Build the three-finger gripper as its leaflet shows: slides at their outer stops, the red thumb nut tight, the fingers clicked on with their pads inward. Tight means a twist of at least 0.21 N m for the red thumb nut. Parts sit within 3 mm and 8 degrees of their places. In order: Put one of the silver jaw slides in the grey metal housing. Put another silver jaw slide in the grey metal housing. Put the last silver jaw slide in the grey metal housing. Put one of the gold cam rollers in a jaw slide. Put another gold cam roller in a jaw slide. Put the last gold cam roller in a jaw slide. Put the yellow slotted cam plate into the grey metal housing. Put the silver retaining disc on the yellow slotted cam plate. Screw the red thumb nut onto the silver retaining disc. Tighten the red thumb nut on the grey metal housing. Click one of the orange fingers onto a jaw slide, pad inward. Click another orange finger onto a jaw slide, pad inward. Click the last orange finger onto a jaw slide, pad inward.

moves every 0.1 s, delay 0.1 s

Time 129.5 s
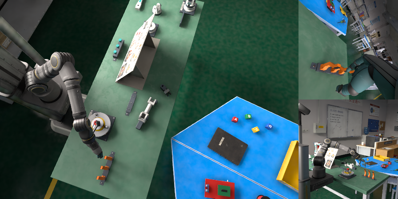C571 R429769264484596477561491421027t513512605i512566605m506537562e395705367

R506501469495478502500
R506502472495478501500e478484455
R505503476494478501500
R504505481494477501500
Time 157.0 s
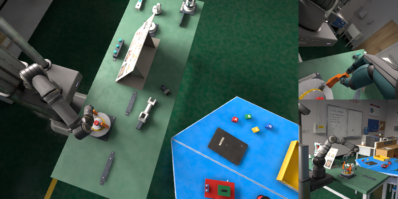C571 R418761319499599514492486599001t513530604i513550605m506537555e375690341

R500506502500489500500
R500503501
hold
hold
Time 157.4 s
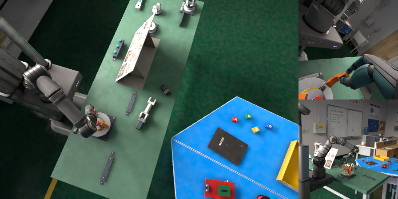C571 R418763320497599514480486597001t514530604i513551605m506537555e378692341

R500503498500499500500
R499506496501498500500
R499509496
R500508498
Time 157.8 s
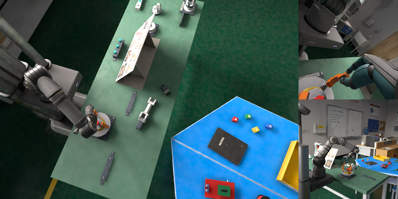C571 R418764320497599514478486596001t514530604i513551605m506537555e378692341

R500508500
R500507500
hold
Rt500507498i501492498
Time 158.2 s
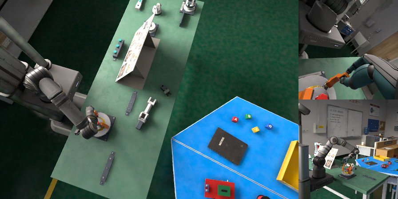C571 R418767320497599515478485596001t514530604i513551605m506537555e379693340

R500501500
hold
hold
R500502500t501510497i502490497
